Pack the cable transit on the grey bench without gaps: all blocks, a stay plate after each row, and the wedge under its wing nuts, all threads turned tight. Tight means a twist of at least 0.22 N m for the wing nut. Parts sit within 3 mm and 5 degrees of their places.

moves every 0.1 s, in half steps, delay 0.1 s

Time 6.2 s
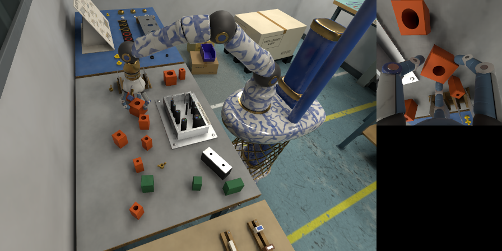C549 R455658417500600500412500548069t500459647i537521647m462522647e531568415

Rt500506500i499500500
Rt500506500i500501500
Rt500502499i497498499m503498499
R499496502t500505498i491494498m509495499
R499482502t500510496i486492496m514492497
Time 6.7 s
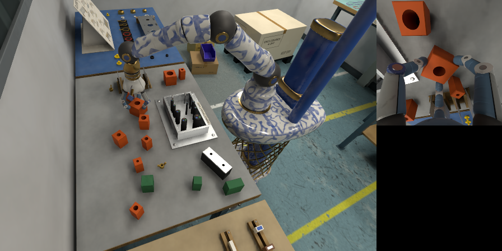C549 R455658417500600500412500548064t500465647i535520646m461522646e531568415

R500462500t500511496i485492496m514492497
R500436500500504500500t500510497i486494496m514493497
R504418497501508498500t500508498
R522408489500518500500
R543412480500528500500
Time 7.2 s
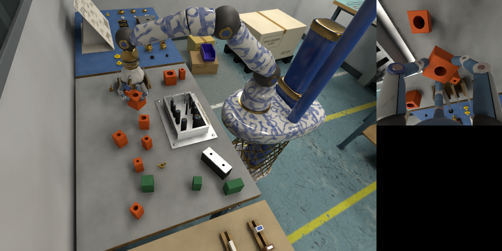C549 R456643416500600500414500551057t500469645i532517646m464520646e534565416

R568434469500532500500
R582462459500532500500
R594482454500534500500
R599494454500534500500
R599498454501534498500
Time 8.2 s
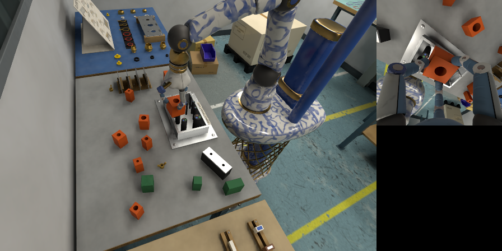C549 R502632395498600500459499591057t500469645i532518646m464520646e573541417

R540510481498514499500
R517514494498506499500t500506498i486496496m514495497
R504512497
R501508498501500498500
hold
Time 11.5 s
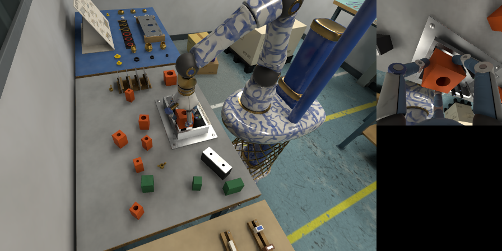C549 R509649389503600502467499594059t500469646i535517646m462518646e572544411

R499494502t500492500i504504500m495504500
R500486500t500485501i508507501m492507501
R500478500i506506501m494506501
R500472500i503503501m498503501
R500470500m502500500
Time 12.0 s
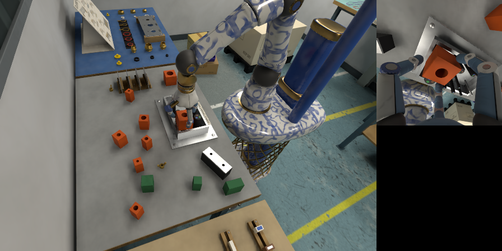C549 R509646389503600502467499595081t500455647i542523646m455525647e572543412

R500480500m503499500
Rt500499500m504499500
hold
Rm502499500
hold
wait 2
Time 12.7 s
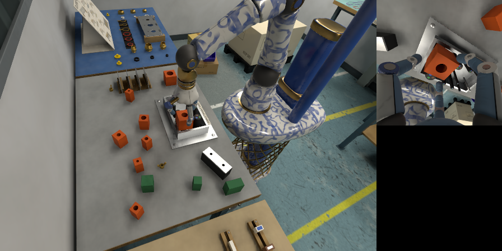C549 R509642389503600502467499594079t500453647i541523647m459524647e574542413

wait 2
R497500505498508503500t500498500i502502500m498501500
R497500510496514507500t500496500i503502500m497502500
R498506508497510505500i503502500
R498512503499504502500t500503500i497499500m503498500
R498514499t500505500i496498500
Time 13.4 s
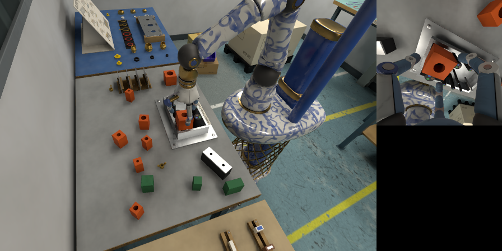C549 R508643391500600500474500596085t500449647i544525647m456525647e575542415

R500510500
Rt500505500i496497500m504498500
Rt500505500i496497500m504498500
R500500500t500505500i496497500m504498500
Rt500505500i495498500m500500499
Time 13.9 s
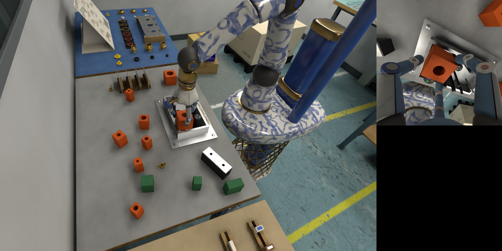C549 R508645391500600500474500597071t500457647i538521647m461522647e574542414

Rt500505500i495498500m499500500
Rt500505500i495498500
Rt500505500i499500500
Rt500505500
Rt500501500i499499500m501500500
Rt500504499i493495498m506497499
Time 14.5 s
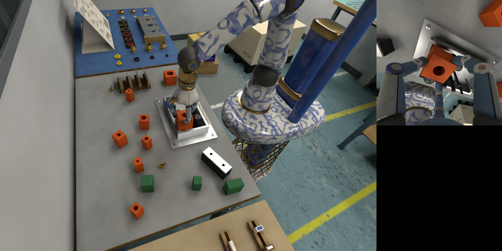C549 R508645391500600500474500597064t500465647i534520647m460522647e574542414

Rt500508498i487492497m512494498
R500494500502496501500t500511497i484491495m516492497
R501490498503490502500m514492497
R502490497505488503500i485494496
R501494498505490503500t500510497
R501498498503494502500m513494497
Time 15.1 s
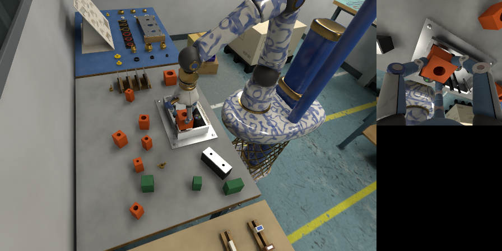C549 R508644390498600502469497595058t500466646i531517646m463520646e575542414

Ri487494496m514494497
hold
hold
R501500498502498501500
R500504496503498502500
R499510497503498502500
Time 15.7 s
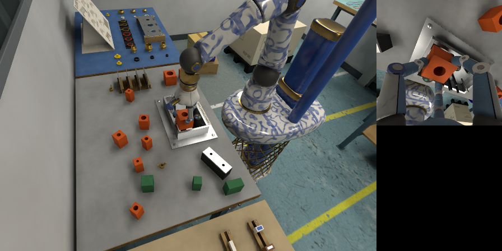C549 R508644390497600504466495594059t500467646i532517646m462520646e575542414

R500514500i485495496m515495497
R500516500
R500518500
R500522500
R500522500
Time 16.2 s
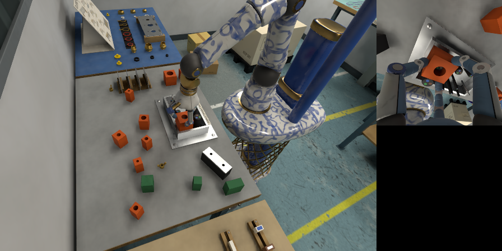C549 R508648390496600506465493593059t500467646i532518646m462520646e574543412

R500518500
R500514500
R500510500
R500506500t500508497m516495496
hold
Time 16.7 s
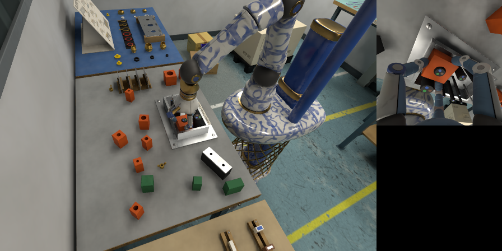C549 R508653390496600506465493593059t500467646i532518647m462520646e572544409

hold
hold
Rt500504499i492497498m508498499
R500496500t500500501i499500500m500500501
Rt500499500i501500500m499500500
Rt500498500i501501500m499501500
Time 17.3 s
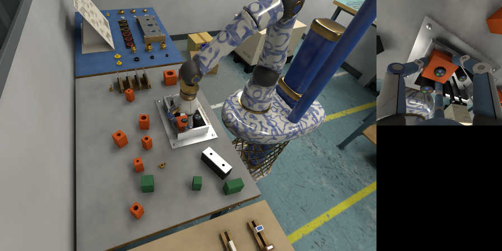C549 R508653390496600506465493593061t500467646i533518647m461521647e572544409

Rt500498500i502501500m499501500
R500494500t500491500i505504500m495504500
R500482500t500488500i508505500m493505500
R500468500t500489500m496503500
R502458501m499501500
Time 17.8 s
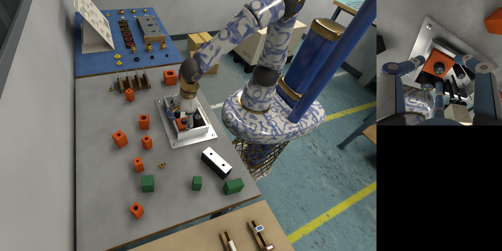C549 R508651389496600506465493593072t500459646i537521647m457524647e573543410

R500456500m502499500
R499472502m503499500
Rm503499500
R500498500
hold
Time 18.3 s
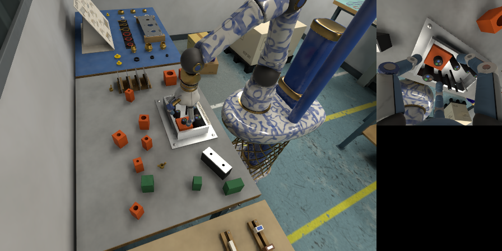C549 R508643390496600506465493593079t500453646i541524647m458524647e575542414

R501500503500496500500
R496500520501480498500
R488500542502460497500t500497500i502502500m498501500
R485500560500442496500t500495500i503502500m497502500
R485500569500432496500i503502500
R483500575502428497500m498501500
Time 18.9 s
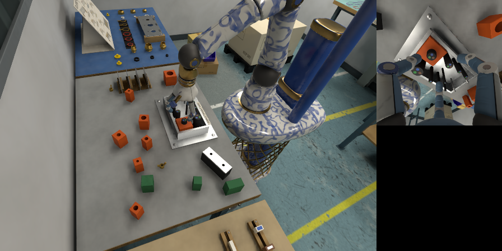C549 R506643397497600505441494581082t500451646i542525647m457525647e575541417

R482500574502428497500
R482498574503428495500
R483498575503426495500
R483500575502426497500
R483500575502426497500
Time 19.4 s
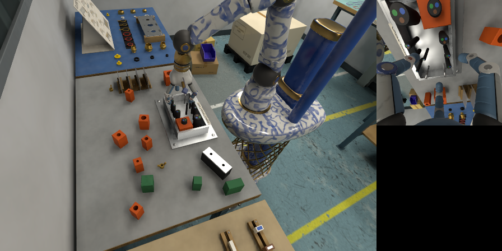C549 R502643415498600504406497533086t500448646i544526647m456526647e573540424

R483500575502426497500
R482500574502426497500
R482500574502426497500
R484500574502426497500
R484500574501426498500
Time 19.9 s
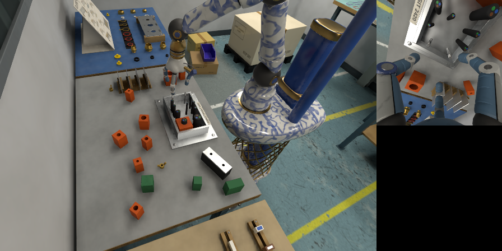C549 R497643437499600502409500460087t500448646i544526647m456526647e568541428

R483500573501426498500
R482500574501428498500e472510514
R483500575501428498500
R484502574501426498500
R484504574501426498500
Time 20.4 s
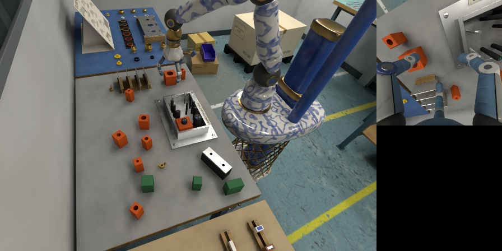C549 R492643457499600501454500411087t500448646i544526647m456526647e561544433

R483510573501426498500
R483516568501428498500
R488524551500440500500
R495528529500456500500
R498526512500476500500
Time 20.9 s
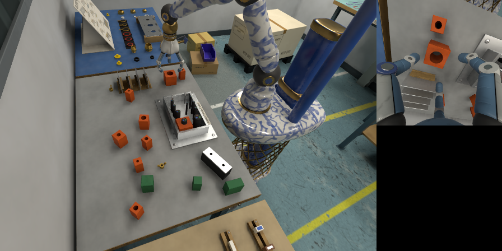C549 R488647474500600500517500401087t500448646i544526647m456526647e552548442

R498522503
R500514500502498501500
R501508498
R501504498
hold
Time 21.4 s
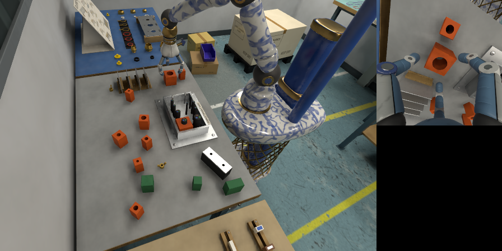C549 R488652476500600501528500404087t500448646i544526647m456526647e550550443

hold
hold
R499516497500498500500
R500532496498496499500t500503500i498498500m502499500
R500534496t500505500i496497500m504497500
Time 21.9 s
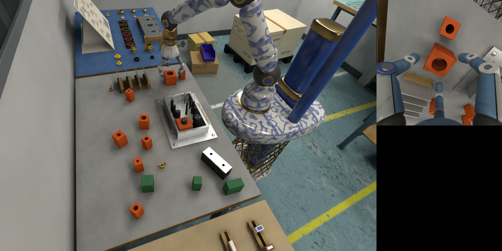C549 R488653476500600501528500404087t500448646i544526647m456526647e549550443

R501526498t500505500
R502514501t500505500i496498500m504497500
Rt500505500i495498500m504498500
R500500500t500505500i496498500m505498500
R500500500t500505500i496498500m505498500
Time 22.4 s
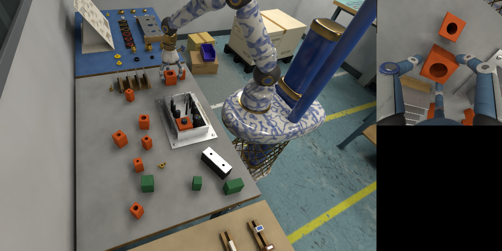C549 R488659475501600500529500404073t500456646i539522647m461522647e547552444

Rt500505500i499500500m505497500
Rt500505500m504497500
Rt500505500m500499500
Rt500501500i499499500m501499500
Rt500504499i493496498m507497498
Rt500508498i487492497m513494497
R500496500t500511497i484491496m516492495
R500480500
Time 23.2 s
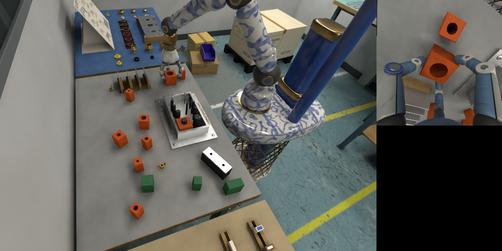C549 R488659475501600500529500404063t500462646i537521646m466519646e547552444

R500460500i486494497
R501436498499504502500i486494497m514493496
R500416496499510502500
R510406478500526500500
R518410455501542498500
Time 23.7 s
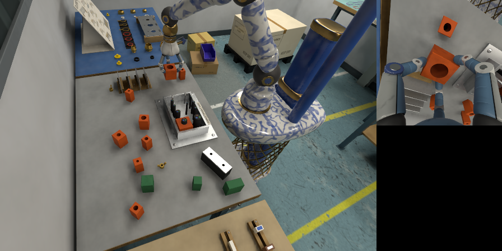C549 R488647475500600500526500403060t500464646i536520646m467518646e553548443

R530436430500550500500
R536462410498552499500
R542484400498552499500
R544494396498552499500
R544500396498552499500
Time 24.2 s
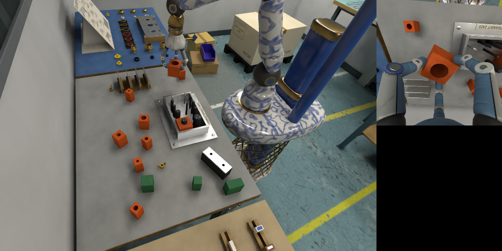C549 R496632456500600500483500402060t500464646i536520646m467518646e569541436

R545500394498552499500i486494497m514495497
R544500396498550499500
R545500394497550498500
R544500396497552498500
R543500393497552498500
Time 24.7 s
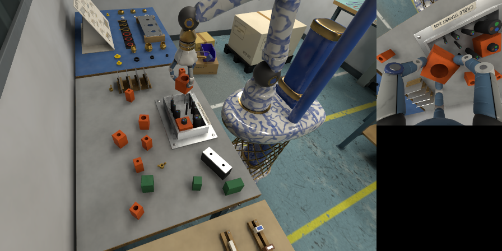C549 R508632429500600500440500420060t500464646i536520646m467519646e582538433

R543500393498552499500
R544500396498550499500i485495497
R540502408497546498500
R534506423497538498500
R521512450498524499500
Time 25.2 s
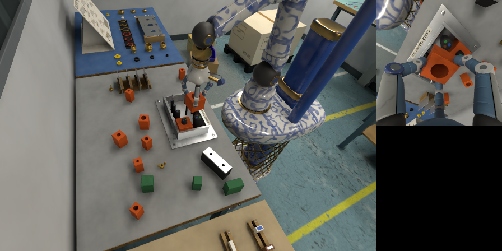C549 R518633405500600500412500452060t500465646i535520646m467519646e587537432

R510516478498510499500
R501514494498504499500
R500508500t500507498m515494496
hold
R500500500
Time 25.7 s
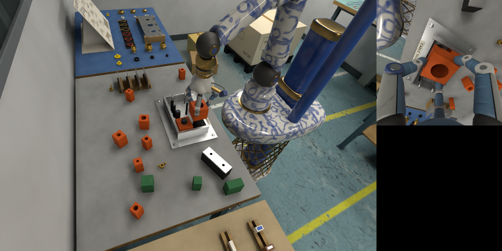C549 R522636396501600499406500467060t500465646i535521646m467519646e586537430

hold
hold
R502502501499498502500
R503504502498498503500
R503506502498498503500
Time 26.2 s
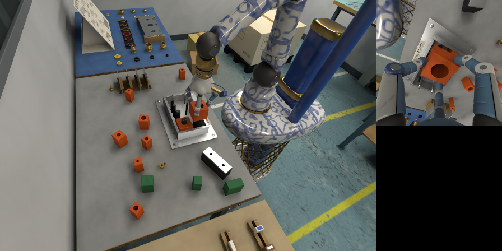C549 R522637396500600499406500466060t500465646i535521646m467519646e586537430

R502510501m516495496
R500514500
R500514500
R502514501
R500518500
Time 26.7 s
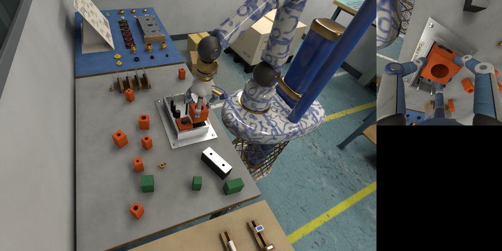C549 R523639396499600498406498466060t500465645i535521646m467519646e585537430

R500520500
R500520500i483495496m515495496
R500522500
R501524498
R501526498
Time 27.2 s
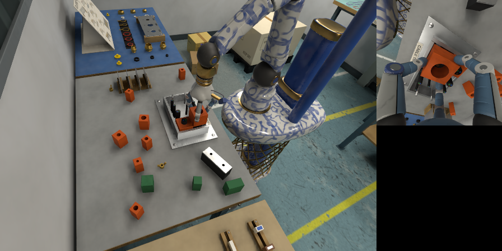C549 R523645396499600498406498466061t500465645i536521647m467520646e583538429

R500528500
R500528500
R500526500
R502522501
R503520499t500506499m517496496
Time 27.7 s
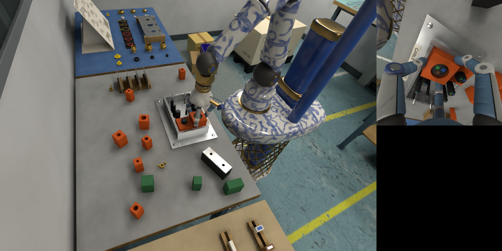C549 R523653396499600498406498466061t500465645i536521647m466519646e579539426

R501512498
R500506500t500505499
R500502500
hold
hold
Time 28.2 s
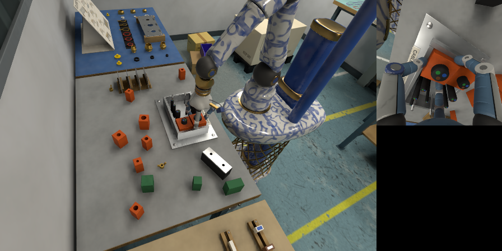C549 R523656396499600498406498466061t500465646i536521647m466520646e577539425

Rt500503499i492497498m509498498
Rt500501500i499500500m501500500
Rt500499500i501500500m499500500
Rt500498500i501501500m499501500
R500496500t500497500i502501500m499501500
R500492500t500497500i502502500m498502500
R500486500t500491500i506503500m494504500
R500476500t500491501i504502500
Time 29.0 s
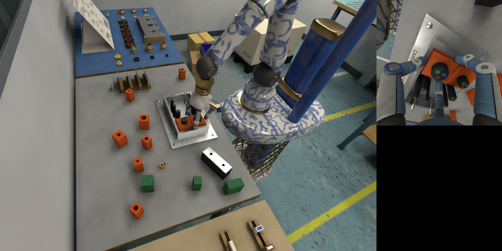C549 R523655396499600498406498466067t500462646i538523647m463521647e577539426

R500464500i502501500m497502500
R500456500
R500458500t500498500i499499500
R500464500t500499500
R500480500
